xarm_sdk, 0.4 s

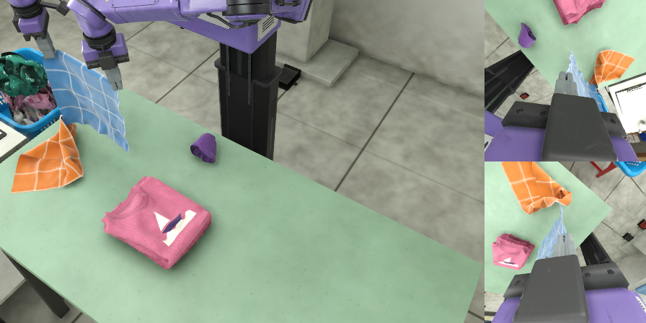R 441 -267 1123, -6 -1 -100, -74 -68 5, 3. L 438 -28 1124, -4 1 -100, 75 -66 -4, 2. Base. Camera 984 705 1835, -54 -36 -76, -55 84 0
right.set_servo_cartesian([441.1, -267.5, 1123.3, 177.2, 2.0, -47.5])
right.set_gripper_position(23)
left.set_servo_cartesian([437.9, -27.6, 1124.3, -177.6, 1.2, 48.5])
left.set_gripper_position(18)
base.move(0.0, 0.0, 0.0)

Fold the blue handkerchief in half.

right.set_servo_cartesian([490.3, -288.1, 1113.7, 179.2, 0.3, -47.5])
right.set_gripper_position(50)
left.set_servo_cartesian([488.0, -42.3, 1114.0, -179.4, -0.2, 48.5])
left.set_gripper_position(0)
